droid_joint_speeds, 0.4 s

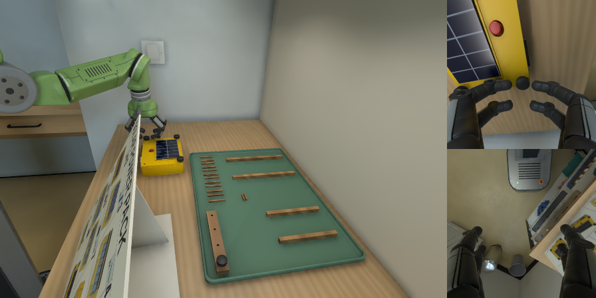R joints -20 -43 87 74 105 165 34, 377 -91 1058, 0 0 -100, 0 100 0, 126, tips 18 -74 147, 18 74 147, -18 74 147, -18 -74 147. L joints 93 -8 16 90 138 112 94, 37 568 847, -10 11 -99, -72 -70 0, 28, tips 18 22 131, 18 -22 131, -18 -21 130, -18 21 131. Torso joints 829. Base. Camera 743 175 1237, -58 65 -49, 73 68 5

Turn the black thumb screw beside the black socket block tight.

[0.00, 0.00, 0.00, 0.00, 0.00, 0.00, 0.00, 0.00, 0.000, 0.000, 0.000, 0.000, 0.000, 0.000, 0.000, 0.000, 0.000, 0.000, 0.000, 0.000, -0.04, 0.14, -0.07, -0.07, -0.35, 0.43, 1.85, 0.78, 0.000, 0.000, 0.000, 0.000, 0.000, 0.000, 0.000, 0.000, 0.000, 0.000, 0.000, 0.000, 0.000, 0.000, 0.000, 0.000]
